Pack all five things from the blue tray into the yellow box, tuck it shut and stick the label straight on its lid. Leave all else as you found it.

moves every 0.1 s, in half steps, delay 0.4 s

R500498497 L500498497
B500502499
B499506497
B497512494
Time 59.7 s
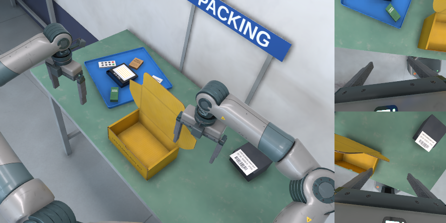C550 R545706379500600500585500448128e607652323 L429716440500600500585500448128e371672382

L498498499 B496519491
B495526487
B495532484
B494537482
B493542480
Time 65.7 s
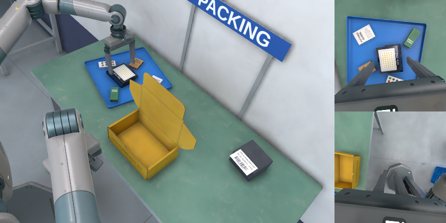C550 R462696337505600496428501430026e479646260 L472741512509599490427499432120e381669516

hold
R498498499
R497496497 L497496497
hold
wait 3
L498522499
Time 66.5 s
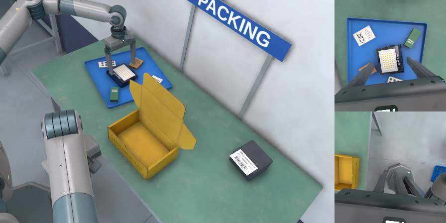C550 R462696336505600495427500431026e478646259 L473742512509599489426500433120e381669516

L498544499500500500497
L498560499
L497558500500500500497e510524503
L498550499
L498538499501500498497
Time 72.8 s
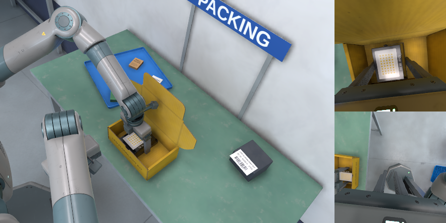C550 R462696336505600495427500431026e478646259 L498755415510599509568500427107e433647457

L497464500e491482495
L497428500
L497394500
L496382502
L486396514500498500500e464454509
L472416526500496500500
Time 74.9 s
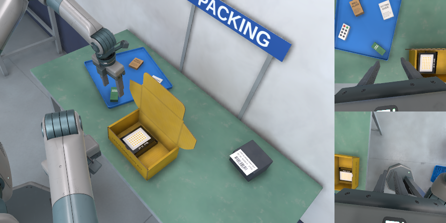C550 R462695336505600495427500431026e478646259 L468724462509599511578500437077e389635494

L527522638502488501500e504554529
L538524635503488500500e520546517
L546526631503488500500e533542507
L554528628503488500500e551542499
L561530623501490498500e563546494
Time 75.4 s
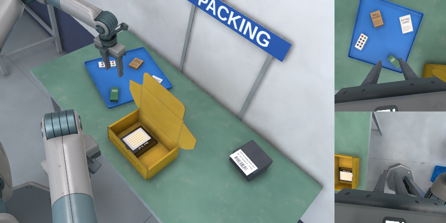C550 R462695336505600495427500431026e478646259 L466726491508599511583499444063e380648508

L568534618501490498500e575550485
L568538611501490498500e585558480
L560540590504492498500e579554478
L546540563504494498500e567548480
L528528535e543532487
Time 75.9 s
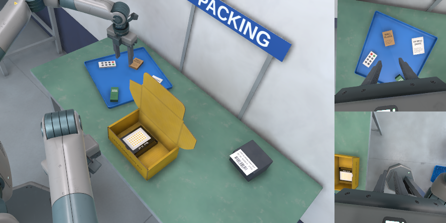C550 R462695336505600495427500431026e478646259 L475732518506599511587500451063e386657510

L514514514503498497500
hold
hold
hold
hold
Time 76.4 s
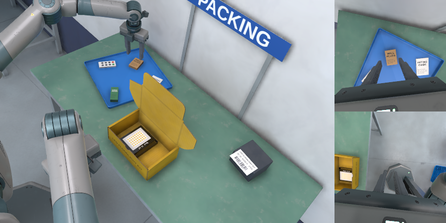C550 R462695336505600495427500431026e478646259 L486741536505599512590501456063e400667507

hold
L500496497
hold
L501496496
hold
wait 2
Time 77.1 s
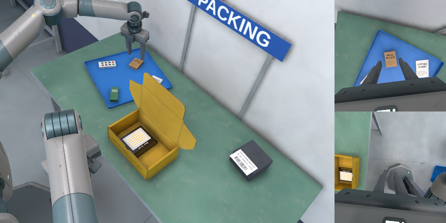C550 R462695336505600495427500431026e478646259 L487741537506599513590500456063e400667507

hold
L497522500
L497544500500500500497
L497560500
L500558500500500500497
L498548499
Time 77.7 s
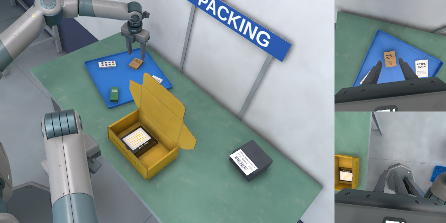C550 R462695336505600495427500431026e478646259 L488741536506599513590500456063e401667506

L498538499500500500497e511520499
L498524499e511510496
L498512499500500500497e508508497
Le508506497
L498500499500500500497
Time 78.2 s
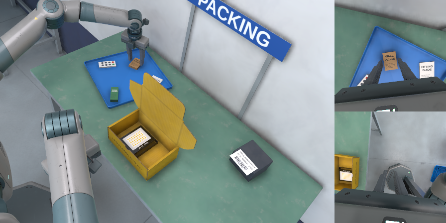C550 R462695336505600495427500431026e478646259 L487752536506599513590500456057e401673508

hold
hold
hold
L496474499
L492450494
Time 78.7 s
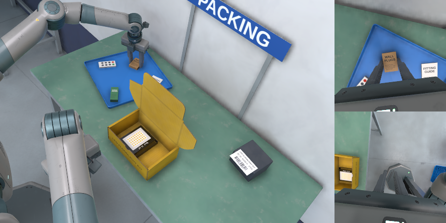C550 R462695336505600495427500431026e478646259 L488755536506599513590500456049e402673508

L480434475500502500500
L461434451500504500500
L444440426500506500500e434466525
L433442409500508500500e425464526
L431446396500510500500e431462520
L433448388500510500500e440460512
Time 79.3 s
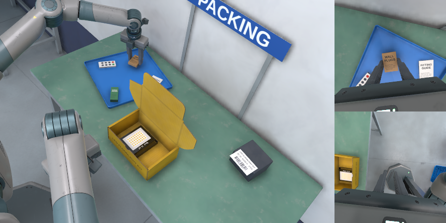C550 R462695336505600495427500431026e478646259 L486748534506599513590500456049e400670508

L435454382499510502500e452460504
L441456378497510500500e464460499
L447460374496510502500
L456462370499510502500
L465466365499510502500
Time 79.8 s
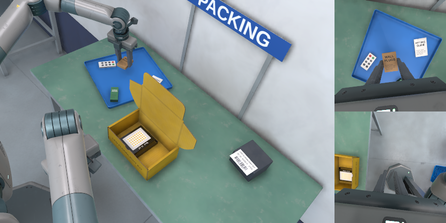C550 R462695336505600495427500431026e478646259 L473737515507599513587500451049e385661512

L475468363499510502500e522460471
L486472362499510502500e537460463
L499474362499512502500e552460455
L513480361499512502500e565464448
L525484363497512500500e576468439
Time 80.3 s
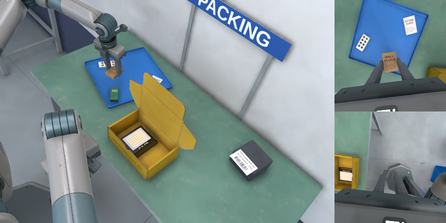C550 R462695336505600495427500431026e478646259 L465729488508599512583500444049e380653511

L536490365497512500500e584472432
L546492369497512500500
L555496374500512500500
L565500377500510500500
L573506383498510499500e599502411
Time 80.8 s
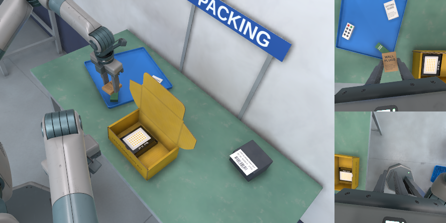C550 R462695336505600495427500431026e478646259 L467725460509599511578500438049e390645501

L579510386498510499500e595508407
L584514393498510499500e593516406
L587518398498510499500e590526406
L578522414498508499500
L564526434500508497500
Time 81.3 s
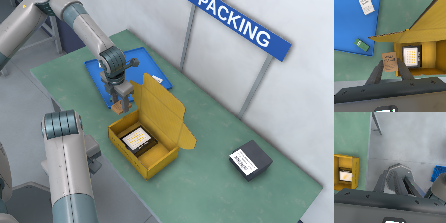C550 R462695336505600495427500431026e478646259 L480725435509599511573501432049e410642485

L539520460
hold
L505502497
hold
hold
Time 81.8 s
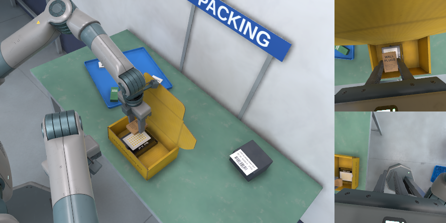C550 R462696336505600495427500431026e478646259 L497729416509599510569501428049e427646467

hold
L497498500
hold
L496498502
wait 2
L496498502
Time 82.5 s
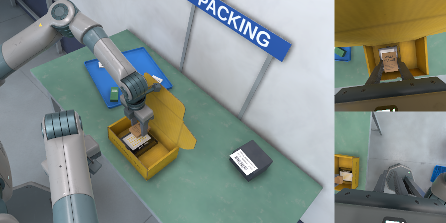C550 R462695336505600495427500431026e478646259 L498731415510599510568500427049e429647465

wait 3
L497526500
L496554502
L496574502e519536503
L499576502e520538501
L497564500e517532499
L497552500
L497530500
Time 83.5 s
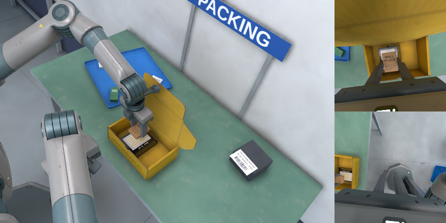C550 R462695336505600495427500431026e478646259 L498734415510599510569500427049e430649465

L497514500500500500511
hold
hold
hold
hold
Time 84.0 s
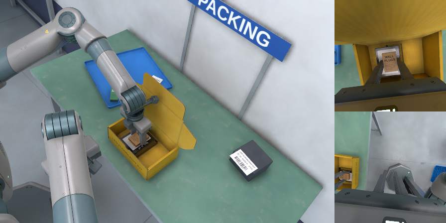C550 R462696336505600495427500431026e478646259 L498747415510599510569500427049e433655466

hold
L497466500
L496436502
L495416503
L487420510498500499500e475462508
L468436531500500497500e461462530
L449452554498500496500e442466559
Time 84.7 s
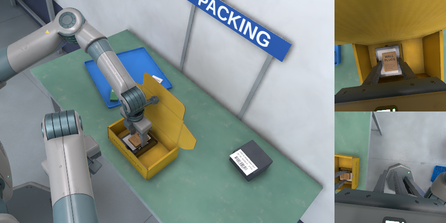C550 R462696336505600495427500431026e478646259 L498746415510599510569500427060e433655465

L428466578498500493500e425472585
L417472595497498492500e410478599
L413478605497498492500e401486604
L417482610498496493500e393496604
L424486617497496495500e393506598
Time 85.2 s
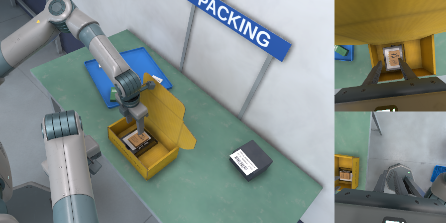C550 R462696336505600495427500431026e478646259 L493732421512599509568499427060e426647470

L433490622497494495500
L446494628498494496500
L462498634498492496511
L488502634498488499500e432534558
L514508635499486502500e459534542
